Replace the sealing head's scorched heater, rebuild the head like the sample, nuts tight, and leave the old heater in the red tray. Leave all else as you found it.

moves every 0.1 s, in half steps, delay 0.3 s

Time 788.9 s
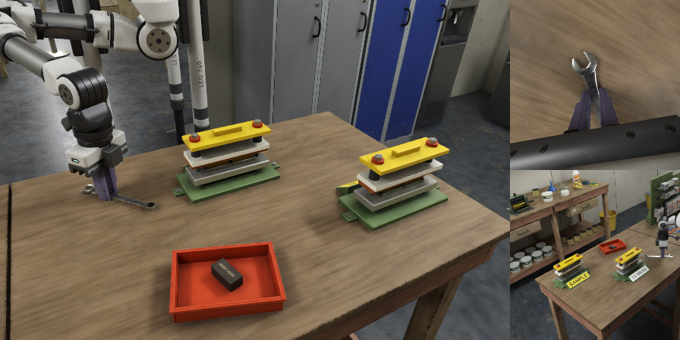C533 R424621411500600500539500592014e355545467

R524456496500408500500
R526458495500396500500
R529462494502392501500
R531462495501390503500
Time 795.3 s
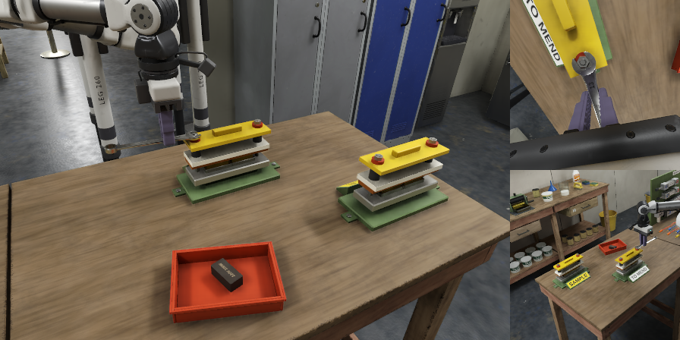C533 R457590415500600500531500405014e374533447

R501500529501560498500e494502506
R506500529501560498500e498484511
R507500527501558498500e500490507
R506500520501540498500
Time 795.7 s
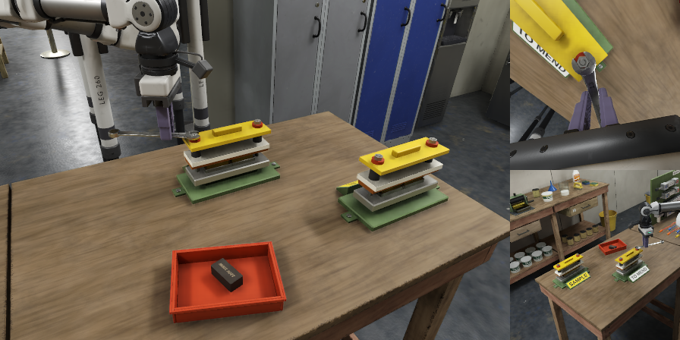C533 R456590420500600499491499400014e371533450

hold
hold
hold
R503500507502510501500
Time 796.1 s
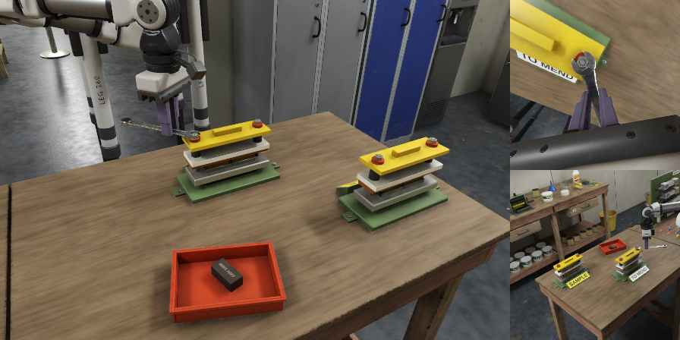C533 R457590424500600499462499407014e371532451

R505498510502520501500
R508500514501528498500e502502497
R508500514501530498500e499520490
R509500515501532498500e500522488
R509500515501532498500
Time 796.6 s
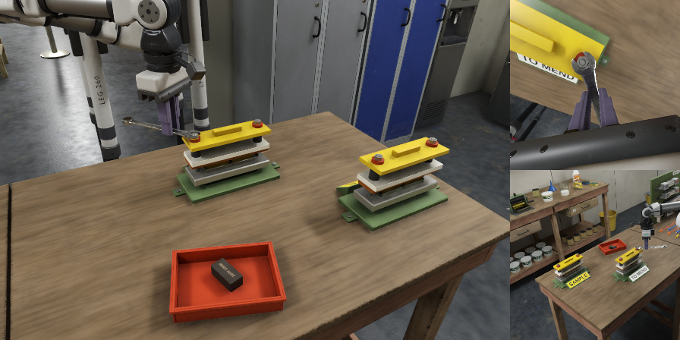C533 R457590425499600500458499409014e371531451

R511500513501532498500
R511500513501532498500
R512500514501532498500
R513498513501532498500e508496495
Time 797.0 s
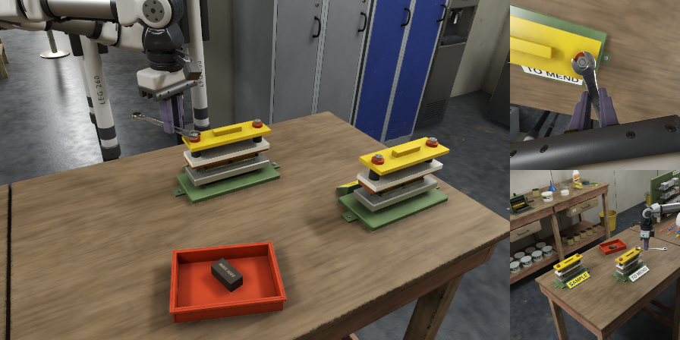C533 R458590427500600499442499419014e371534450

R513498513503532499500e507516485
R514498511501534498500e507516485
R514500511501534498500
R515500509501534498500
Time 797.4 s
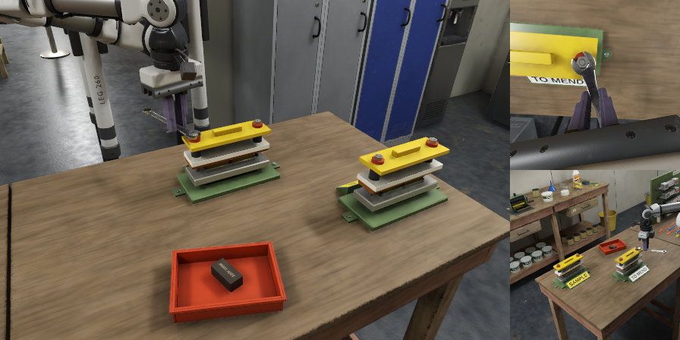C533 R460590429500600499428499431014e372531450

R515500509501532498500
R519500511502534497500
R522500514502536497500e511498490
R526498516503538495500e509518482
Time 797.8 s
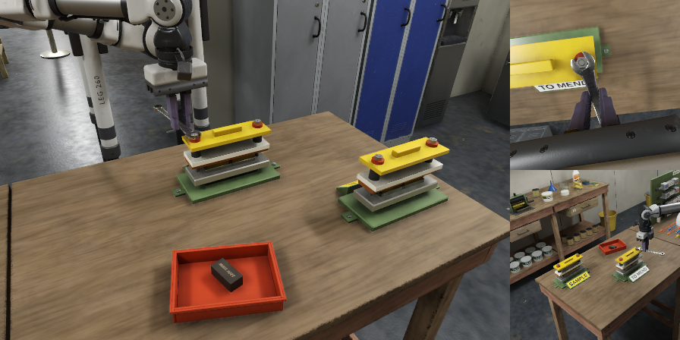C533 R461590430499600499416499445015e373532448

R529498518504538493500e509518482
R502500501500492500500e500492504 B500500500
R501500503
hold
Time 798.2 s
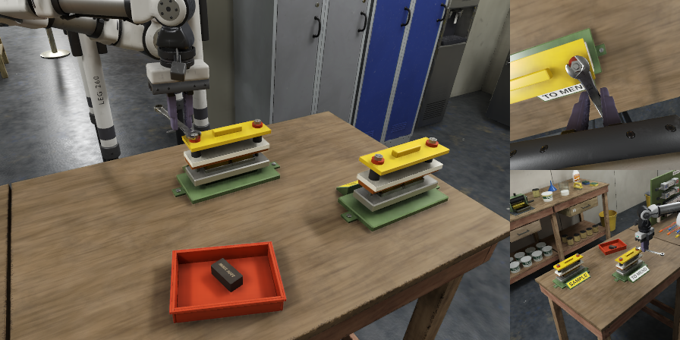C533 R461590430497600498408497461019e375532446

hold
hold
hold
R507498504503496495500
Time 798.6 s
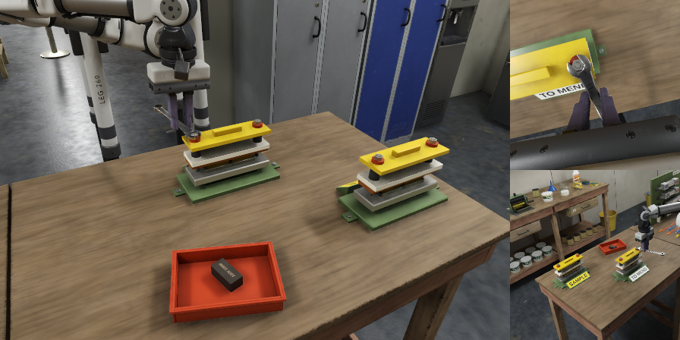C533 R461590430496600497411495454017e375531447

R506498506507482493500
R503498502507476493500
R498498499503478495500
R499498497499486497500
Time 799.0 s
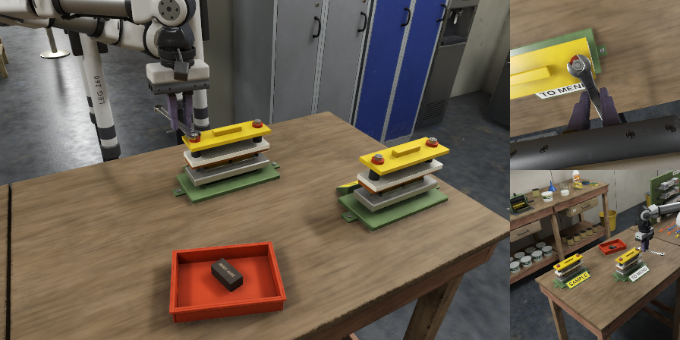C533 R461590430497600498412496452016e374532447

hold
R501498498501500498500
hold
R500500500
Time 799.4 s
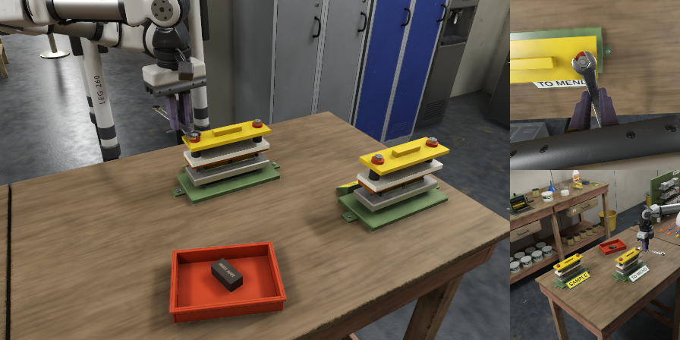C533 R461590430500600500422500438014e372536447

R499500502
R494500506
R484498511
R478494517
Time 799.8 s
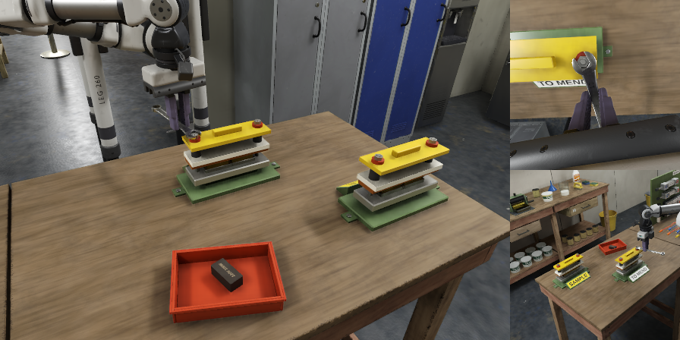C533 R461590430501600501422501438014e372536447

R483486513
R494478506500498500500
R511466505500490500500
R530458509500478500500
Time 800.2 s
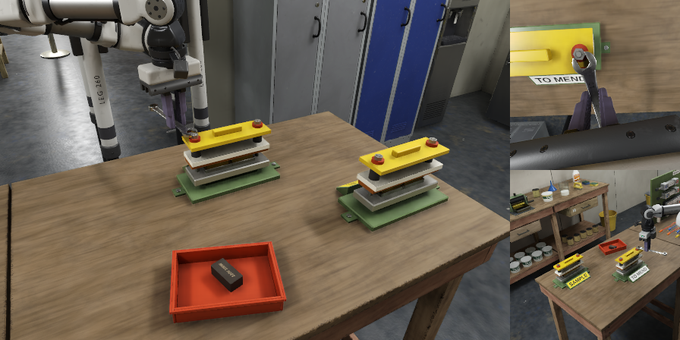C533 R458590432501600500422501438014e369537450

R556460516500462500500
R580472523499452502500
R591492527500446500500
R589510526500448500500
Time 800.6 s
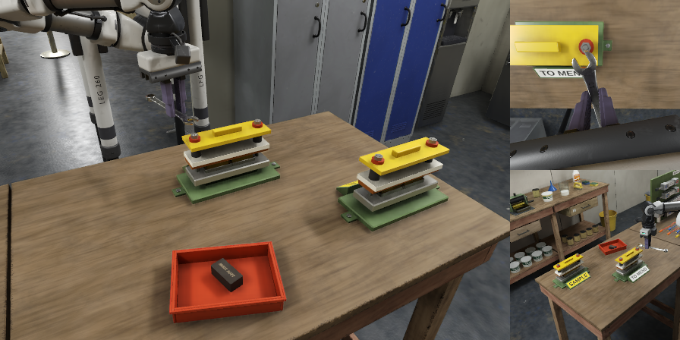C533 R460583433501600500427501432014e371534449

R570530519501458498500
R548540513500470500500
R522540506500484500500
R507532504
